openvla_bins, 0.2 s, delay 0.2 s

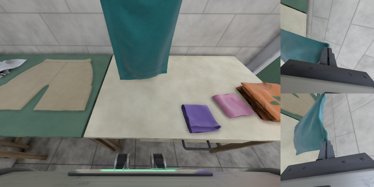R 136 -362 233, -65 -15 75, -12 -95 -30, 3. L -122 -358 235, 0 -44 90, 1 -90 -44, 3. Base. Head 0 52. Camera 1238, 0 -62 -79

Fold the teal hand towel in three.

131 123 138 126 129 126 5 126 124 138 121 128 128 0 128 128 128 128 128
